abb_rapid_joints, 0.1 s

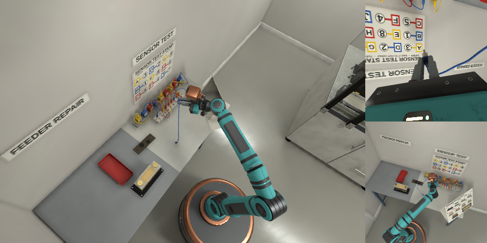R joints 25 -15 101 63 49 -83, 658 -110 360, 89 33 -30, -40 88 -23, 12. Camera 302 538 1339, 22 -48 -85, -77 -62 15
MoveAbsJ [24.8,-14.7,100.8,62.8,49.2,-82.8], vmax, fine, tool0;
g_MoveTo 12.2;

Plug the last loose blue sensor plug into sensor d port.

MoveAbsJ [23.7,-5.9,96.0,63.8,49.5,-83.5], vmax, fine, tool0;
g_MoveTo 0.2;
